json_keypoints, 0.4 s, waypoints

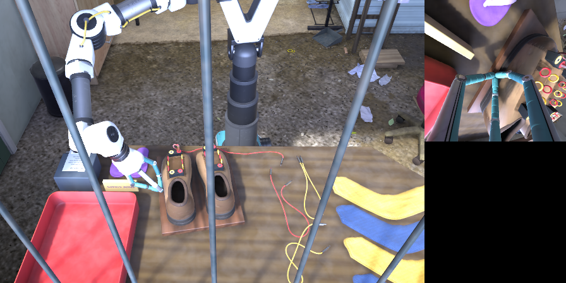R 531 -394 837, -1 43 -90, -2 90 43, 1, tips 0 -7 200, 6 3 199, -6 3 200. Base. Camera 1298 -305 1835, -69 8 -72, 14 99 -2
{"arm": {"points": [531.5, -445.4, 945.7, 530.7, -403.6, 832.8, 530.4, -384.4, 841.9], "thumb": [0.0, -7.1, 199.6], "index": [6.3, 3.3, 199.1], "middle": [-6.0, 3.4, 199.6]}, "base": [0.0, 0.0, 0.000]}

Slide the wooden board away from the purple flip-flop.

{"arm": {"points": [531.7, -427.2, 946.0, 530.9, -385.1, 833.2, 530.6, -366.5, 842.0], "thumb": [0.0, -6.7, 199.1], "index": [4.7, 4.2, 200.3], "middle": [-4.9, 2.5, 198.7]}}
